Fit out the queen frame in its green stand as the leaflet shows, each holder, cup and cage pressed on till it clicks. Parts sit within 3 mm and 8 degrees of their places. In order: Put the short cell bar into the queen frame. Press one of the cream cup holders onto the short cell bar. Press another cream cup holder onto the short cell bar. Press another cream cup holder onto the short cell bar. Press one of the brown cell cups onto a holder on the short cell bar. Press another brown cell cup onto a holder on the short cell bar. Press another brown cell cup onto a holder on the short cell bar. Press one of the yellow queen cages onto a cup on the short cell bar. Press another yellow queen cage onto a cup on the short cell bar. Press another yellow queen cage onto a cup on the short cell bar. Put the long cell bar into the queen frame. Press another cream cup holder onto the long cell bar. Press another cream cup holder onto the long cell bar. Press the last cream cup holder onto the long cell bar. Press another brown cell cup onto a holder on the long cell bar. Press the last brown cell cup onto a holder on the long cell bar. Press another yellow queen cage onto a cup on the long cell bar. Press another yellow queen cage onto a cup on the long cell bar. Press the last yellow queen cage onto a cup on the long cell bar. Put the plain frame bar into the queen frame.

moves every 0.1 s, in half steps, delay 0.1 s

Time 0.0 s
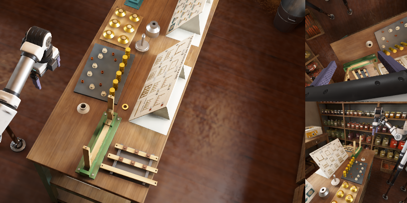C561 R437808442500600500547500588110e402776363

hold
B500502501
B500506502
B500512505
B500519507
B500525510
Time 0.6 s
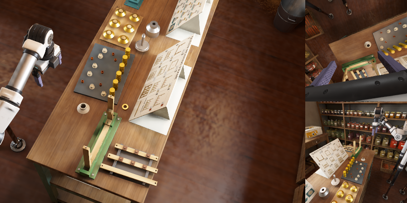C561 R439808447500600500546500589110e405776369

B499530512
B499534514
B499538514
B500540515
B500541516
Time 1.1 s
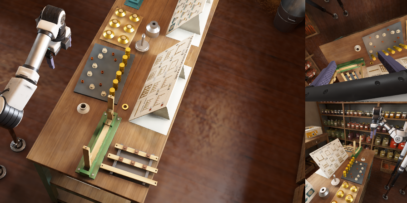C561 R447808471500600500541500591110e418776391

B499542517
B499542517
B499540516
B500537515
B500534513
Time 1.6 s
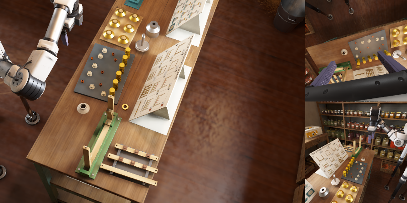C561 R456808500500600500536500593110e431776417

B500529511
B499524509
B499519508
B500513506
B500507503
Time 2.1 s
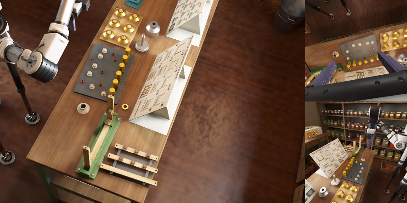C561 R460808516500600500532500595110e438776433

hold
hold
hold
hold
R503502497500502500460
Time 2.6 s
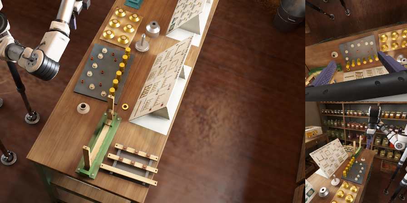C561 R460808516500600500532500595110e438776433

R508508482500512500460
R517516463502524501460
R528526438501540503500
R536536419501552503460
R542540413502558501460
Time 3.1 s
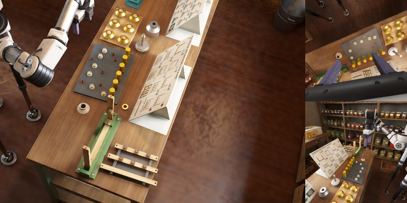C561 R466813504499600501557500582070e431779425

R545538412504562501500
R548536415504562501500
R547536417502562501500
R548536421503562499500
R549534424503562499500
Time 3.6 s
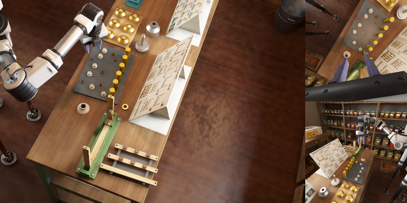C561 R478823482499600505593499538042e419784414

R548534426503562499500
R550534426503562499500e477502488
R552532429503562497500
R552530429503562497500
R550532428503562497500
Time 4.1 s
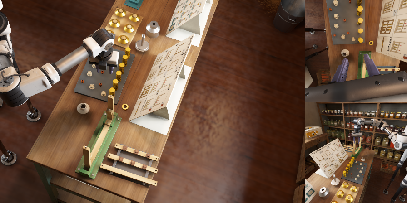C561 R492832463504600508598498481042e414785411

R550532428503562497500
R550532428503562497500
R552532429503562499500
R552534429503560499500
R552536427503560497500
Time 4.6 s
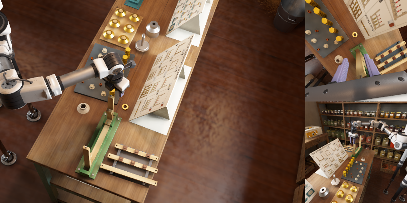C561 R506841444509599507572499430042e416788411

R552540422503562497500
R554546421501562496500
R555554419501562496500
R556560416501560496500
R557568414501558496500
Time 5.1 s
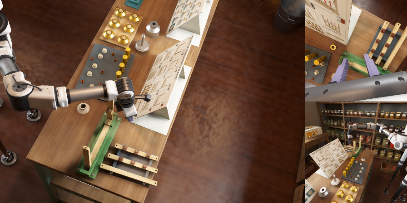C561 R520854422513599503522500402042e423795412

R555574413499554496500
R554576415497552495500
R550576420497548495500
R538574439499536496500
R526570460499524497500
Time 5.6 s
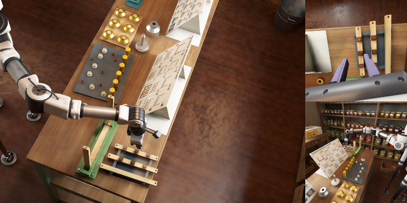C561 R533874401516599497477501403042e435808418

R515556480499512497500
R506540494
R503520499498500499500
hold
hold
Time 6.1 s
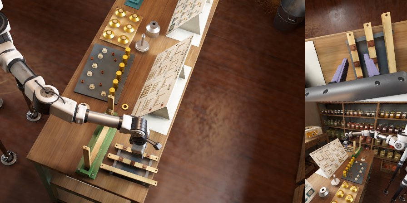C561 R535883398516599495472500404042e438814420

hold
R501516503
R501534504503500499500
R502544507
R501542503
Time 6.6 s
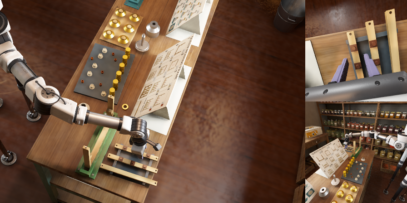C561 R535888399517598496472501404042e438816420

R501534503
R500524500
R500512500
hold
hold
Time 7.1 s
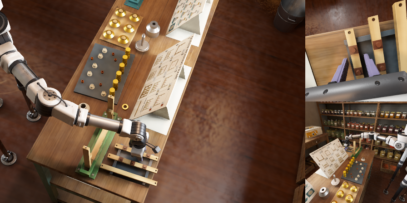C561 R536895400517598496472501404042e439820421

R500500500500500500468
R500500500
hold
hold
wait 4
R500476500
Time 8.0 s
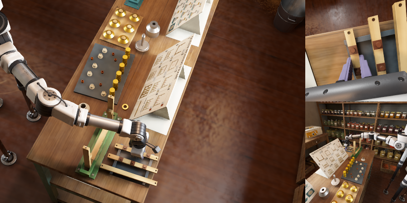C561 R536895400517598496472501404019e439820421

R500452500
R496440501500496500500
R492446504500490500500
R488466504500484500500
R485484508499476502500
